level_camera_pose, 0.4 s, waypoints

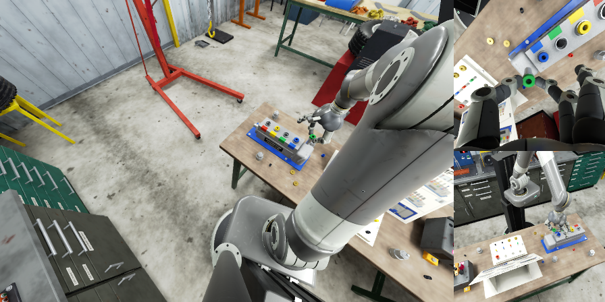R 410 588 413, 0 100 2, -15 -2 99, 21, tips 0 -24 175, 30 96 176, 0 20 177, -30 94 176. Base. Camera 820, 0 87 49, 100 0 0
R603647353500600502485498599021t500500500i500500500m500500500r500500500 B500500500

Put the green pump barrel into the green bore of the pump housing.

R586648368500600503507497600006t500510497m500486495
